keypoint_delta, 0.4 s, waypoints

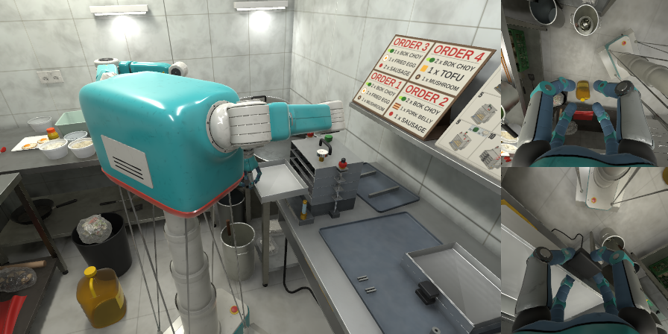R -21 617 903, 5 100 2, -29 0 96, 37, tips 0 -26 122, 20 0 122, 0 24 122, -23 0 122. L -308 472 1215, 0 100 0, 93 0 -37, 40, tips 0 26 123, 26 0 123, 0 -27 123, -27 0 123. Base. Camera 746, -1 52 86, 100 2 0

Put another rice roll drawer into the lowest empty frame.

R507505505498500513507500484t500530482i461502470m500459469r541502467 L500500500496500501504500498t500500500i501500500m500500500r500500500 B500500500
